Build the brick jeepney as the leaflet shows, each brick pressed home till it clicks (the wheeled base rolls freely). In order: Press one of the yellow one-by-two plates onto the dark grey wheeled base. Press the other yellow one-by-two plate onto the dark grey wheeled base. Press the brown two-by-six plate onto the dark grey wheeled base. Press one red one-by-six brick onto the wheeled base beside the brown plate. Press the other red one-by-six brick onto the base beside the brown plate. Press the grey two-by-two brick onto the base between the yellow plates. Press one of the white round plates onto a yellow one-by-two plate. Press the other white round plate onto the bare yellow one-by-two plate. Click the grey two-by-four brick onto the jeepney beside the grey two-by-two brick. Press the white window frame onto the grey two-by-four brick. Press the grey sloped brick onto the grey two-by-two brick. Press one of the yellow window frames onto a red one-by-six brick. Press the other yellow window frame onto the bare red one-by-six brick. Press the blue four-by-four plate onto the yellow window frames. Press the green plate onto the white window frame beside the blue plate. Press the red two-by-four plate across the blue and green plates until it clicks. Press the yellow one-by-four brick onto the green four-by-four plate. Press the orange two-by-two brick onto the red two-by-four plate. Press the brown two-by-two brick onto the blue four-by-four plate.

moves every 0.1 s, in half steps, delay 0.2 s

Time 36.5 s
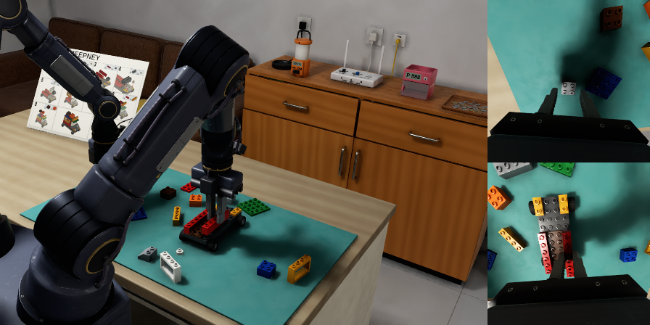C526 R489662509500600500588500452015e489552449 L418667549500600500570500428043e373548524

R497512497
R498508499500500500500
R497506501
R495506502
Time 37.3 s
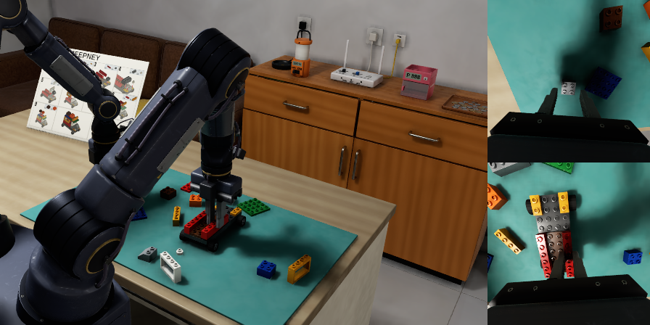C526 R489665510500600500587499451015e489554452 L418667549500600500570500428043e373548524

R497520497
hold
hold
hold
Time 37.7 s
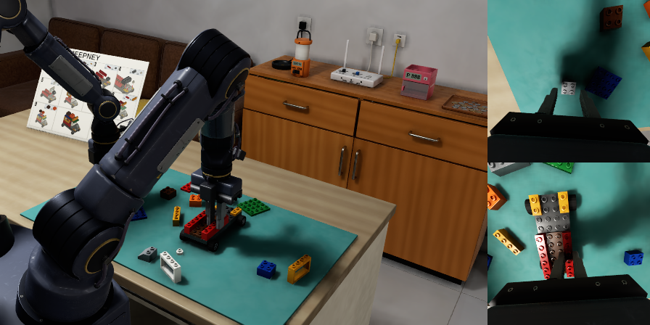C526 R489666510500600500587500451015e490554452 L418667549500600500570500428043e373548524

hold
R495508496499500502510 L500518500
R495496496499500502508 L500534500
R497494497 L499532497500498500500
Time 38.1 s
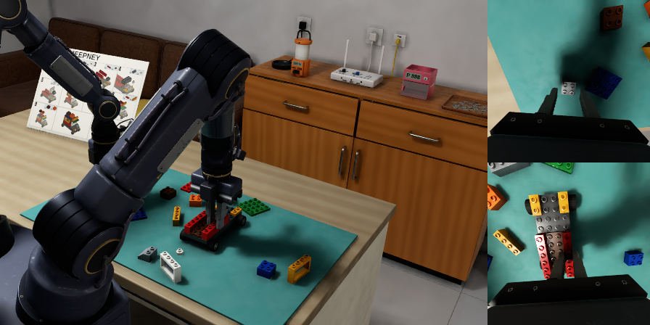C526 R489666510500600500587500451015e490554452 L418668549500600500570500428043e374549525

L497520497500498500460
L497510497500498500460
L498504499500500500460
hold
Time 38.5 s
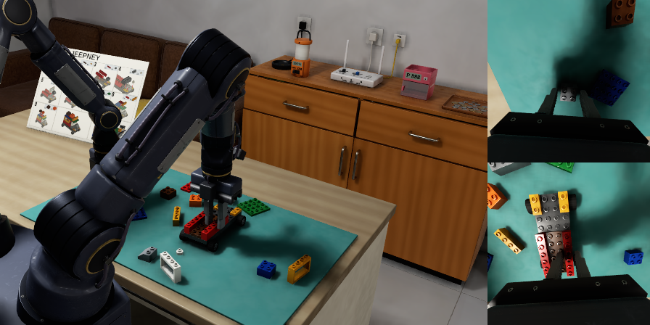C526 R488665509500600499587500451023e489554451 L418674549500600500570500429043e377552527

R498498499 L498500499500500500463
hold
hold
hold
hold
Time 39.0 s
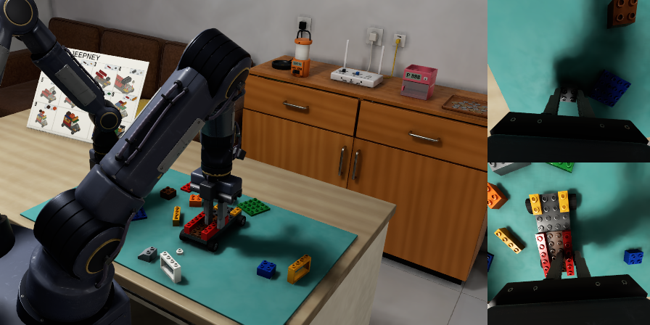C526 R488665510499600499587500451023e489554451 L418674549500600500570500429030e377552527

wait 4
R497478486 L510476496500498500500
R495460470 L527452492
R489460443 L553442487501496498500
R485476422 L577448482500492500500
R483488400 L600452479500490500500
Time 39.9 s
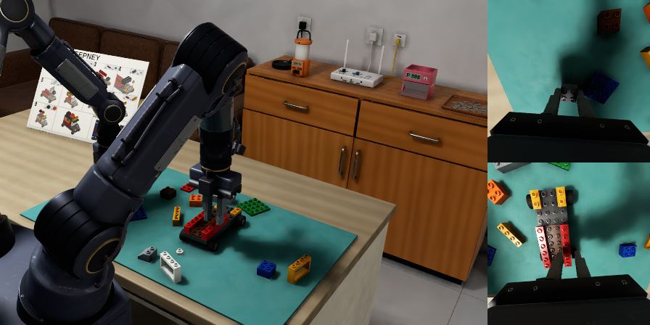C526 R487659503500600499587500451023e487549444 L424666548500600500572500430030e377549523

R480498386500500500500 L617458475500488500500
R482506393 L621464475500488500500
R482510408 L624470473500488500500
R488512436500500500500 L621480475501488498500
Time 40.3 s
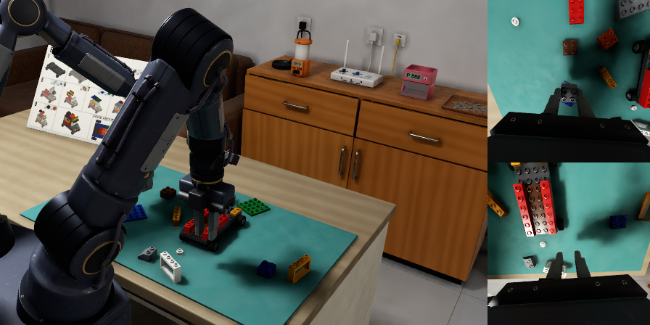C526 R484658481500600500587500451023e481542428 L447657543500600500577500437030e389552519

R491510459 L621488475501486498500
R495506481 L621500475501486498500
L616510477501488498500
L607520477501490498500
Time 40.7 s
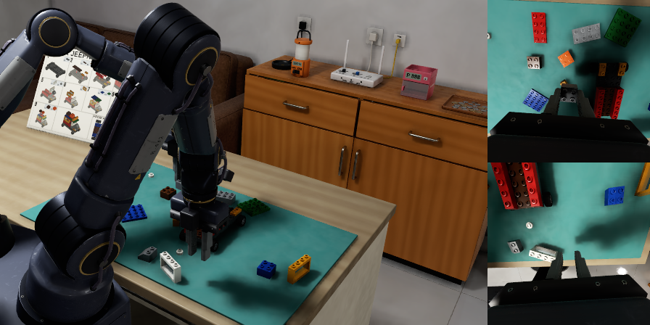C526 R482661471500600500587500451023e478540423 L474654538499600500583500445030e407562515

L589528483501492498500
L564530488501494498500
L537526494501496498500
L514512497
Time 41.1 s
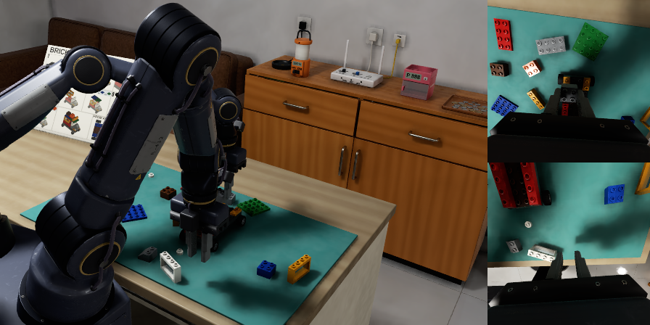C526 R482661471500600500587500451023e478540423 L492659534499600500586501450030e420575511

hold
hold
hold
hold
hold
